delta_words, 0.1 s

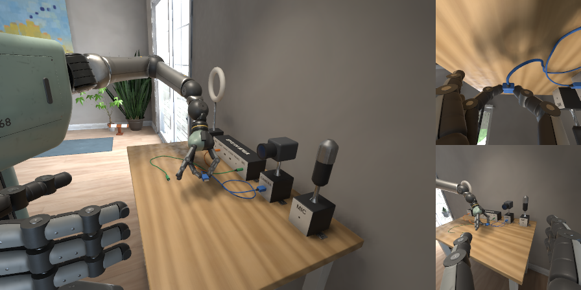R -144 152 194, 63 7 77, 77 -4 -63, 126, tips 0 -75 145, 23 74 147, 0 74 147, -23 74 147. L -25 340 623, 16 78 -61, 97 0 25, 15, tips 0 17 144, 23 -81 144, 0 -15 146, -23 -86 142. Base. Camera 426, 2 35 93, 100 -6 0

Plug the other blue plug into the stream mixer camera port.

R right 0 L left 1 down 2 away 42 ccw 15 close 15t500480490i500502500m500529485r500498498
